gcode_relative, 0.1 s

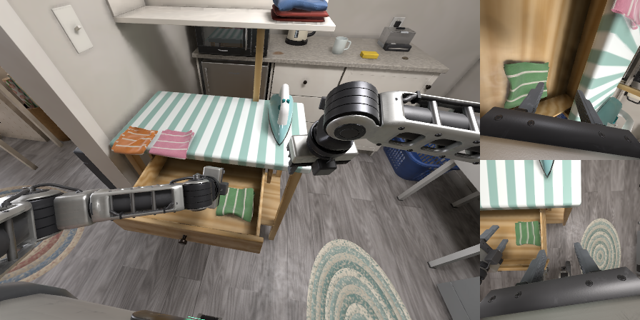R 407 -102 1018, 30 1 -95, 18 -98 5, 54. L 446 131 851, 67 -2 -74, 74 -3 67, 60. Base. Head 9 49. Camera 117 12 1355, 65 10 -75, 15 -99 0

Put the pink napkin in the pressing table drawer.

T2 G91 G1 X3.1 Y15.3 Z3.2 A-0.1 B-2.9 C0.0 S60.2
